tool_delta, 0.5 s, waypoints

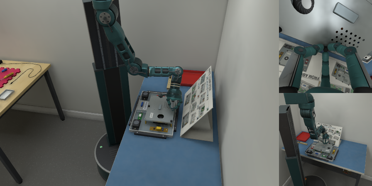R 176 973 1076, 0 100 0, 30 0 95, 13, tips 0 -14 152, 13 8 152, -13 7 152. Base. Camera 1043, -3 62 79, 100 5 0

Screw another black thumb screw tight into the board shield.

R501499499500500368510t500495501i504502500m496502501 B500500500
